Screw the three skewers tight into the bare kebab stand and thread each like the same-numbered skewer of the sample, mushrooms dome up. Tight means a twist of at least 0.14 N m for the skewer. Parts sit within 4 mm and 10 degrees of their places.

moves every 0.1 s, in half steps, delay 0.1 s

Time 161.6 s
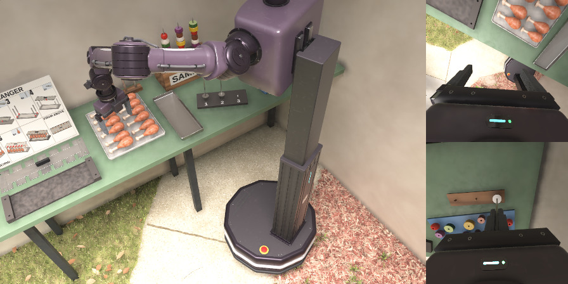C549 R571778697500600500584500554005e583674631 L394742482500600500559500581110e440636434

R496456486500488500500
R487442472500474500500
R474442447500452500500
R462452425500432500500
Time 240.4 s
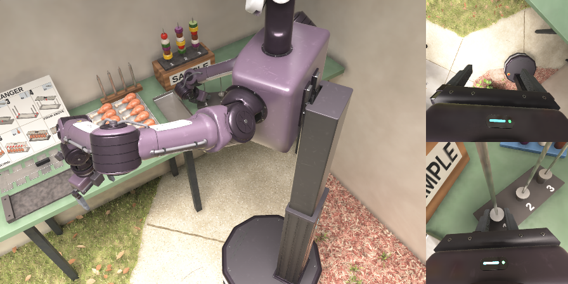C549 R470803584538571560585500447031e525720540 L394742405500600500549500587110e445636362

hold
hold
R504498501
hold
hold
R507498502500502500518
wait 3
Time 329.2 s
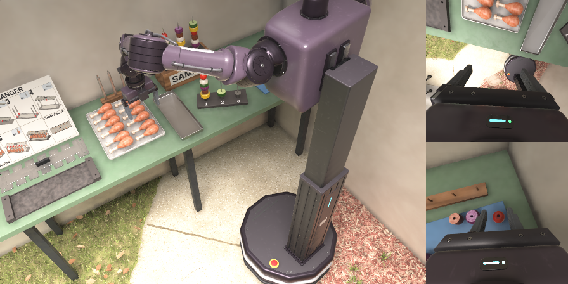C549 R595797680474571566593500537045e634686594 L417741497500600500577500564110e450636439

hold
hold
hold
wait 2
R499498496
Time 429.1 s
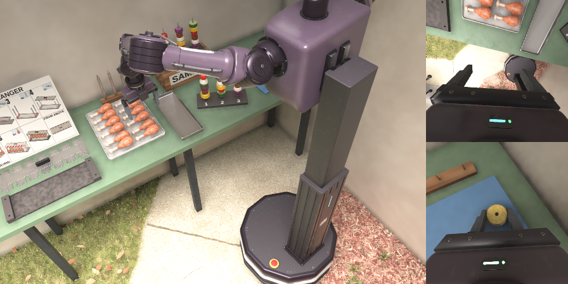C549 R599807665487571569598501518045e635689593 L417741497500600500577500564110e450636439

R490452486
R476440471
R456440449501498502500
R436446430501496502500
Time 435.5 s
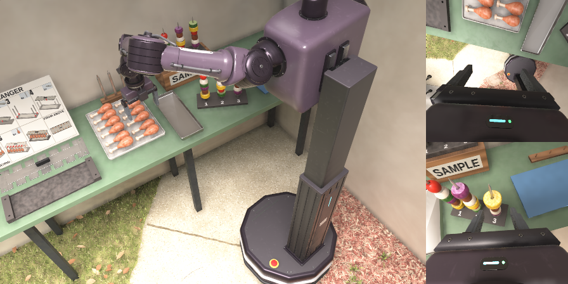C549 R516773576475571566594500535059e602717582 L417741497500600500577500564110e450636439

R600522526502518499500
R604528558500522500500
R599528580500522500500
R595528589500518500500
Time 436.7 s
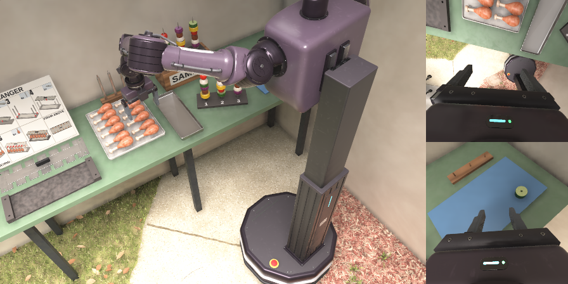C549 R579790625506571570600500492054e629682597 L417741497500600500577500564110e450636439

R587524581500518500500
R578524571500516500500
R554518550500510500500
R532512529502506499500
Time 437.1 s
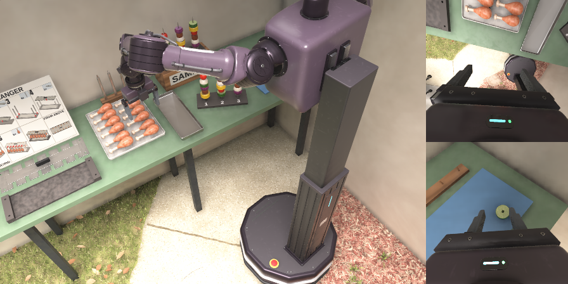C549 R597796643515571569598500479054e636681594 L417741497500600500577500564110e450636439

R515504511
hold
R501498498
hold
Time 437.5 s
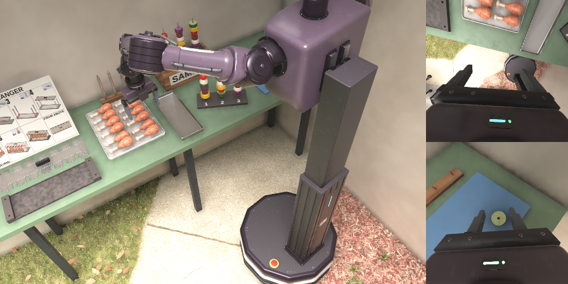C549 R599797646516571569597500478054e636681594 L417741497500600500577500564110e450636439

R501502498
R501510498
R503520497
R504534499498500501500
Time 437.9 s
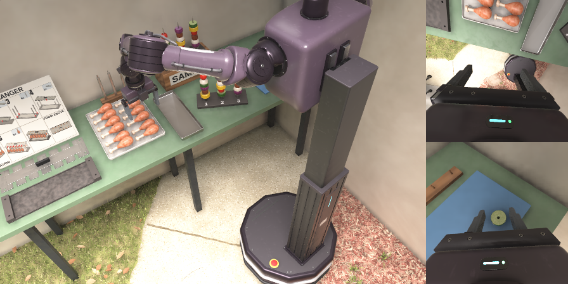C549 R600799645516571569597500478054e635682594 L417741497500600500577500564110e450636439

R501542498
R501532498
R501518498
R501508498
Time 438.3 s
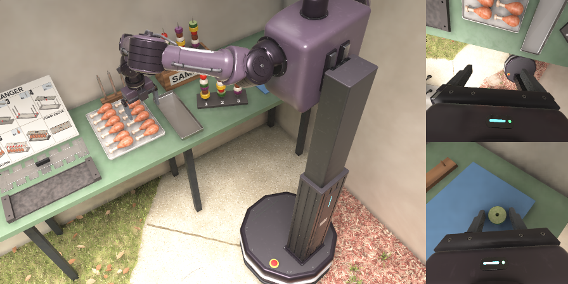C549 R600806646516571568597500478054e631687595 L417741497500600500577500564110e450636439

hold
hold
R501498498500500500478
hold
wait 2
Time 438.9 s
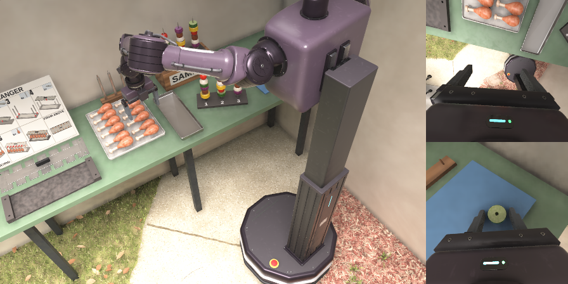C549 R600807645516571568597500478054e630687595 L417741497500600500577500564110e450636439

hold
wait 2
R502498499500500500491
hold
hold
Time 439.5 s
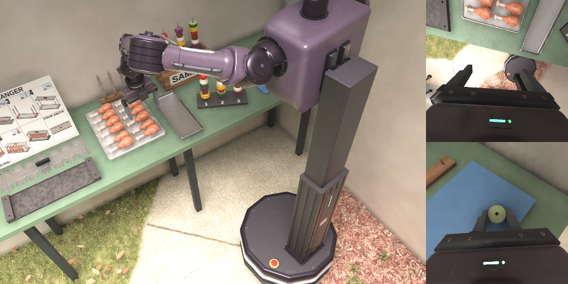C549 R600807645516571568597500478039e630687595 L417741497500600500577500564110e450636439

hold
hold
hold
R499500496
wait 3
R501486498
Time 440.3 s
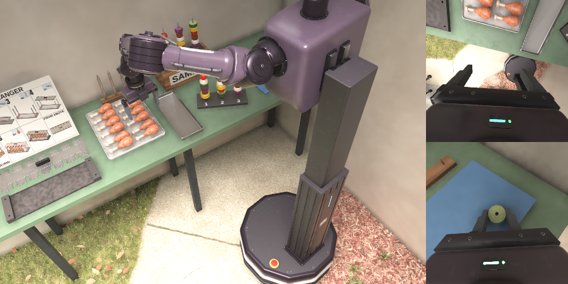C549 R600807645516571568597500478039e630688595 L417741497500600500577500564110e450636439

R499470496501500502500
R489452490502498501500
R473440476502496499500e517468502
R449438455500492500500
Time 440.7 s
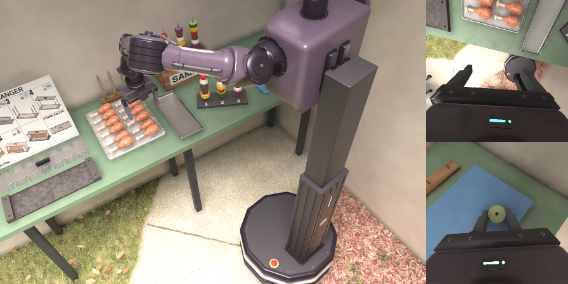C549 R598801644515571569598500478039e634684595 L417741497500600500577500564110e450636439

R429440440500488500500
R416444429502486499500
R410446424502484499500
R408448423500484500500
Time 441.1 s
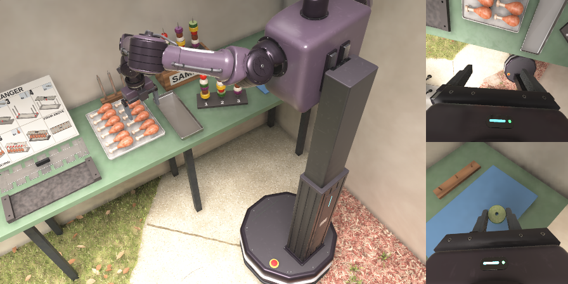C549 R584788632509571570599501487039e636680595 L417741497500600500577500564110e450636439

R413450425500486500500
R433462441500490500500
R454474458500494500500
R462478466500494500500e472558487
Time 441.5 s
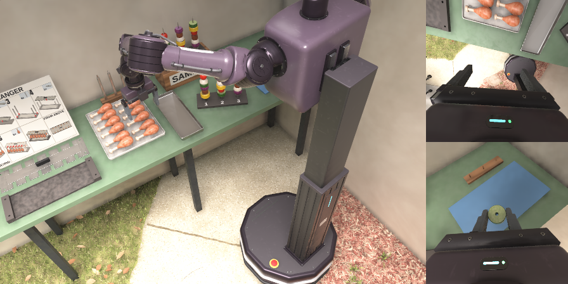C549 R565777616501571571600501497039e631688594 L417741497500600500577500564110e450636439

R465478468502494499500e474568478
R462478466502492499500e486588454
R464482466500494500500e498600435
R468480471500496500500e502588427
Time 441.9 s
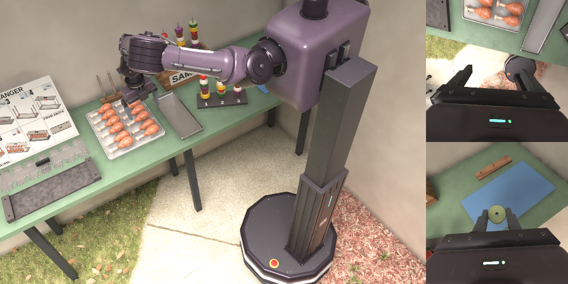C549 R556773609498571571600501503039e627704588 L417741497500600500577500564110e450636439

R470478471502496499500e500564438
R469476469502494499500e495544456
R462474466502492499500e489534466
R440464451501490502500e475538465
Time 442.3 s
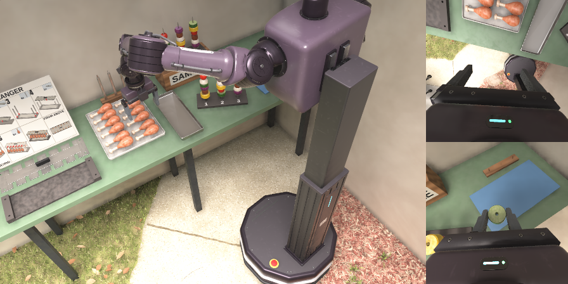C549 R549768602495571570600500507039e628720574 L417741497500600500577500564110e450636439

R419452434501486502500e450548457
R409448428502482499500e429546458
R406454431502480499500e415534468
R405468450501478502500e415516491
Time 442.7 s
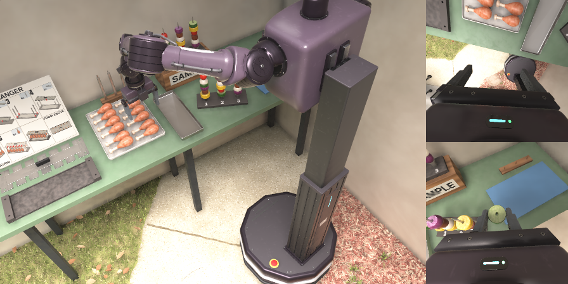C549 R532759589488571570599500517039e618730564 L417741497500600500577500564110e450636439

R410482470501474502500e427494521
R434492486500478500500e452482537
R460498498498484501500
R484502502
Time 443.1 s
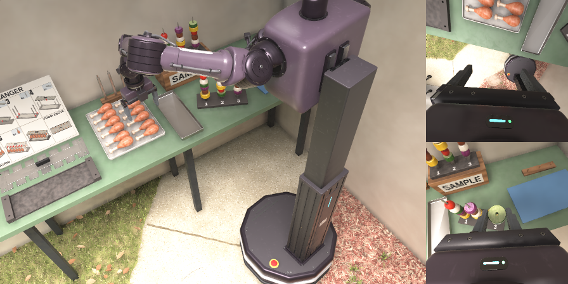C549 R512754581477570568594499533039e603730565 L417742497500600500577500564110e450636439

hold
hold
R503498497
R502500499
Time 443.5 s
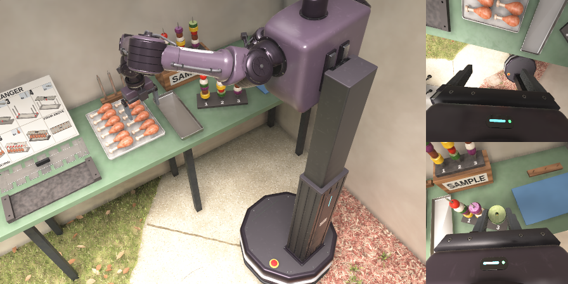C549 R510755581474571566593500536039e602729567 L417741497500600500577500564110e450636439

R501502510
R501504518
R498508523
R496514524
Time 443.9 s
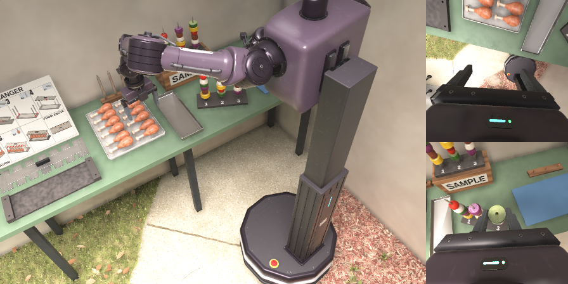C549 R509755583475571566593500536039e601728569 L417741497500600500577500564110e450636439

R498524515
R502534506
R502546499
R504552499498498501500
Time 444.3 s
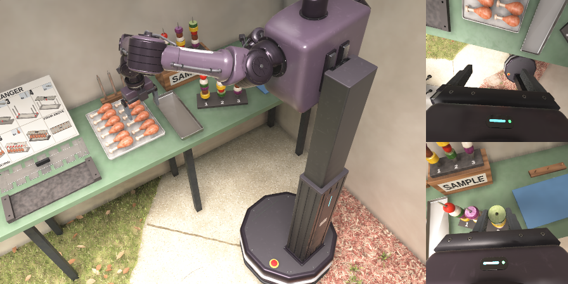C549 R508761587475570566593500536039e600723576 L417741497500600500577500564110e450636439

R504538499
R504522499
hold
R504500499
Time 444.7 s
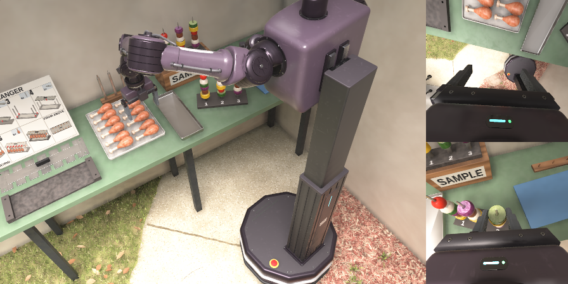C549 R508770587474571566593500537039e597715584 L417742497500600500577500564110e450636439

hold
hold
hold
hold
hold
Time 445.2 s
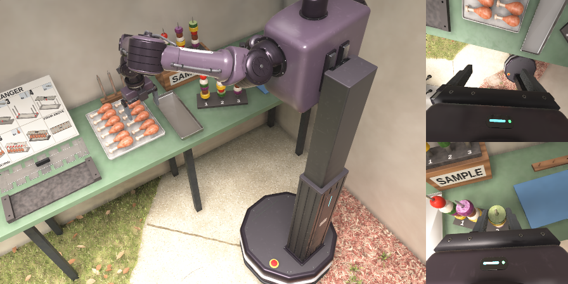C549 R508770587474571566593500537039e597715584 L417741497500600500577500564110e450636439

R504498499
hold
hold
R504498499500500500516
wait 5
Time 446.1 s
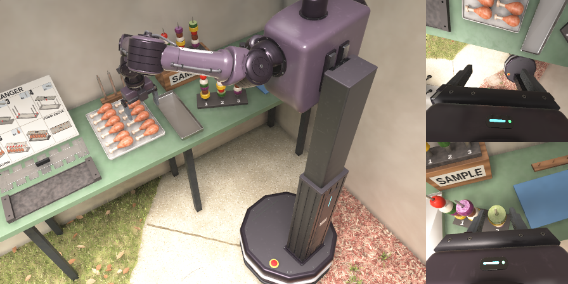C549 R509770587474571566593500537055e597715584 L417741497500600500577500564110e450636439

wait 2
R509498485
R516496465
R528494439
R535490419
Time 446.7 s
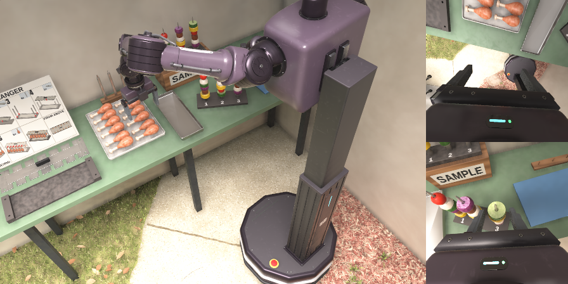C549 R510770583474571565593500537055e598718582 L417742497500600500577500564110e450636439

R537488410502500501500
R536486414
R529488435
R519492460
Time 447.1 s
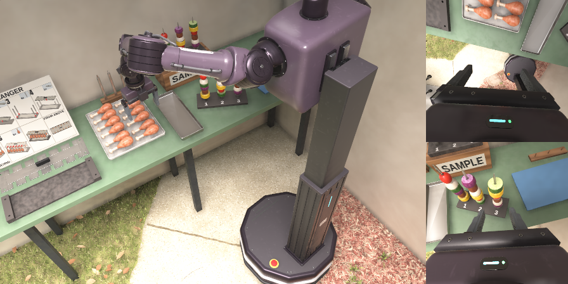C549 R517767564473570566593500537055e603727570 L417741497500600500577500564110e450636439

R510496481
hold
R504500499
hold
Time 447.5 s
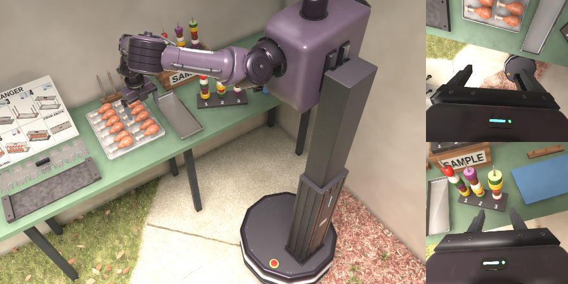C549 R519766559474570566593500537055e604729567 L417741497500600500577500564110e450636439

hold
hold
hold
hold
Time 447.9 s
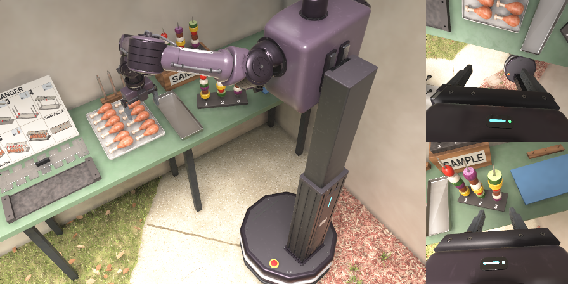C549 R520766559474570566593500537055e604729567 L417741497500600500577500564110e450636439

hold
hold
hold
hold
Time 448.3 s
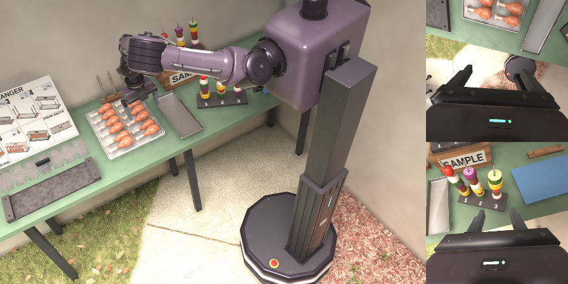C549 R520767559474570566593500537055e604729567 L417741497500600500577500564110e450636439

hold
hold
hold
hold
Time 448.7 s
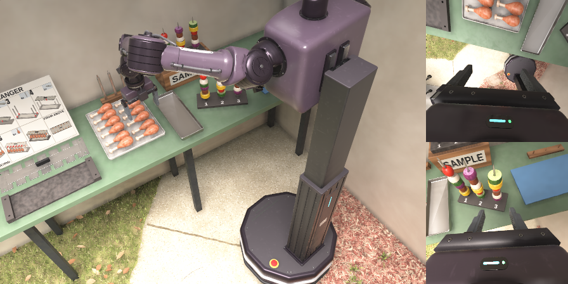C549 R520767559474570566593500537055e604729567 L417741497500600500577500564110e450636439

done
